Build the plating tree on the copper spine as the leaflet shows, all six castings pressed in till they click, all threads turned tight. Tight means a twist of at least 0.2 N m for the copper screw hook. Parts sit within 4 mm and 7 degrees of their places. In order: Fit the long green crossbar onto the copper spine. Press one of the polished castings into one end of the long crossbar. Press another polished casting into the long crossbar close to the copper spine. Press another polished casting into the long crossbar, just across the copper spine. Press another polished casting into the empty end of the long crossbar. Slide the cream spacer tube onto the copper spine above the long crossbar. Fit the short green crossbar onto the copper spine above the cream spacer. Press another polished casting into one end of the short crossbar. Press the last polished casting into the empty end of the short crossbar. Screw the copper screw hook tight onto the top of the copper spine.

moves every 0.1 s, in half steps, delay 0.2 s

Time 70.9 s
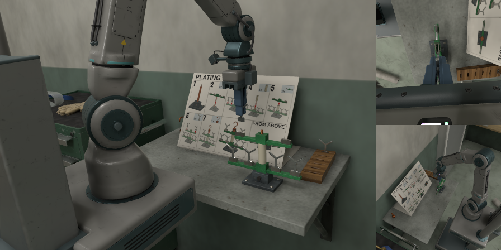C518 R534565472501600500561499579004e479453428

hold
hold
R498514501
R498530501
R498538501
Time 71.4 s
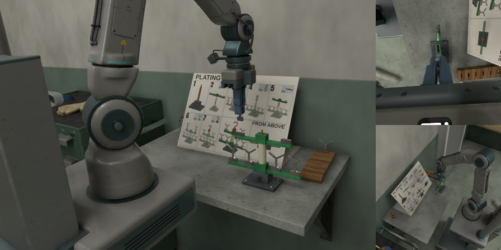C518 R533565472500600500561500579004e478453427

R498536501
R497528500
R499522498
R502518499
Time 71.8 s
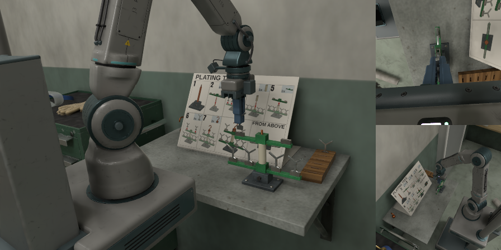C518 R533572472500600500561500579004e482455429

R500518500
R500516500
R500514500
R500512500
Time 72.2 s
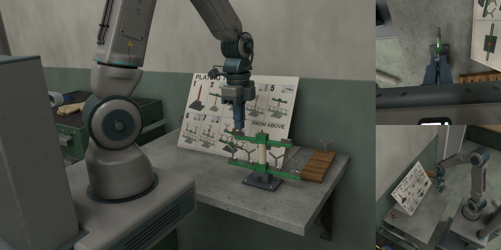C518 R533576472500600500561500579004e486456431

hold
hold
R500504500
R500500500500500503512
